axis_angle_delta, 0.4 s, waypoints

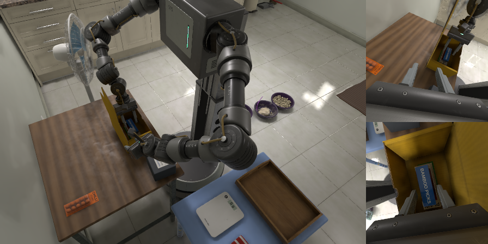R 402 -27 858, -1 36 -93, 100 1 0, 50. L 469 202 992, 22 -73 -64, -96 -29 0, 45. Base. Camera 598 781 1827, -35 -53 -77, -86 51 4

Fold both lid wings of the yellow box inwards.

right position: -0.1 -1.8 5.7; rotation: 0.91 -0.02 -0.41 2.6; gripper: 4.7
left position: 0.0 0.0 0.0
base: 0.0 0.0 0.0
